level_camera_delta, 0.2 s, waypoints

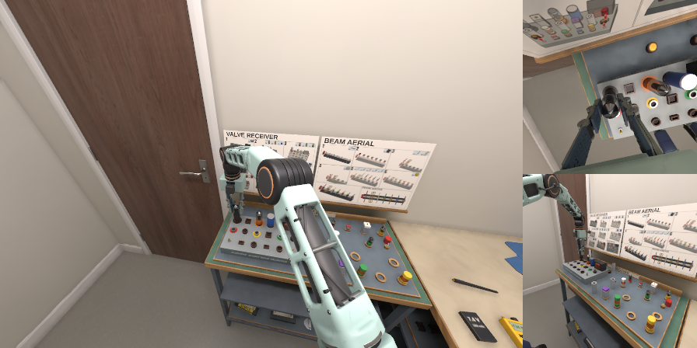R -116 579 591, 0 100 0, 98 0 -18, 34. Base. Camera 714, 0 55 84, 100 0 0

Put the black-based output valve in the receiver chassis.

R500506500500500500495 B500500500
